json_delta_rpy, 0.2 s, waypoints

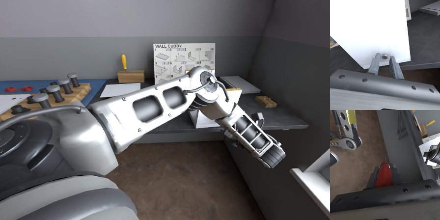R 330 -149 785, 2 88 -47, 43 42 80, 27. L 574 204 844, 47 85 -24, 67 -52 -54, 25. Base. Head 46 35. Camera 102 63 1214, 57 58 -58, 71 -70 0

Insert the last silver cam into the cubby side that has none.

{"right": {"position": {"x": 35.1, "y": 35.9, "z": 22.3}, "rotation": {"roll": -9.6, "pitch": -15.7, "yaw": 8.4}, "grip": 0.15}, "left": {"position": {"x": -19.0, "y": -17.7, "z": 1.4}, "rotation": {"roll": -1.8, "pitch": 0.3, "yaw": -0.5}}, "base": {"forward": 0.3, "left": 0.0, "turn_left": 0.0}, "head": {"pan": -0.1, "tilt": 0.0}}
